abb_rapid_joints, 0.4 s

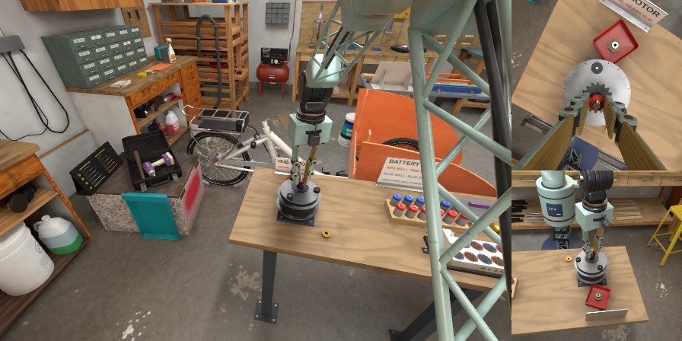R joints -24 37 96 0 47 -7, 760 325 186, 0 0 -100, 52 -85 0, 28. Torso joints 148. Base. Camera 61 241 732, 74 29 -60, 36 -93 0
MoveAbsJ [-24.1,36.7,96.1,-0.2,47.3,-7.1], vmax, fine, tool0;
g_MoveTo 28.4;
Set_torso [148.3];
Set_base [0.0,0.0,0.0];

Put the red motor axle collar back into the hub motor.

MoveAbsJ [-24.1,36.7,96.2,-0.2,47.1,-7.1], vmax, fine, tool0;
g_MoveTo 43.7;
Set_base [0.0,0.1,0.0];
